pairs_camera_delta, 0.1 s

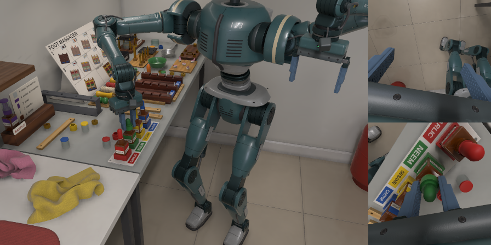R -205 9 1206, -1 84 54, -78 33 -53, 29. L 354 -110 890, -1 85 53, -82 -31 48, 110. Base. Camera 753, 1 -84 -53

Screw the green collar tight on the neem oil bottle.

R: position x=-1 y=+0 z=-1 rotation rx=+0.0 ry=-0.1 rz=+0.0 grip=+10 | L: position x=+0 y=+0 z=+0 | base forward=+0 left=+0 turn_left=+0.0
